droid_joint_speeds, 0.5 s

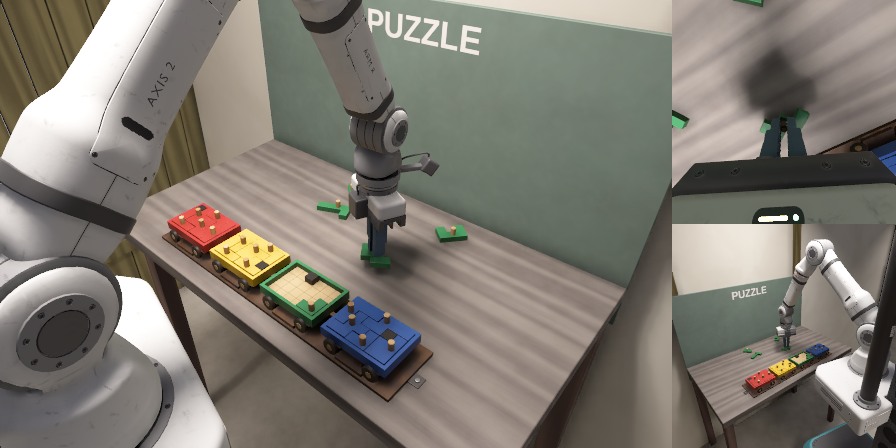R joints -18 41 111 0 28 29, 534 150 45, -1 0 -100, -20 -98 0, 8. Torso joints 434. Base. Camera 115 -399 589, 43 69 -58, 84 -55 -3

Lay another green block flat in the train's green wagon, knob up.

[-0.09, -0.49, 0.70, -0.01, -0.20, -1.27, 1.00, 0.000, 0.000, 0.000, 0.000]
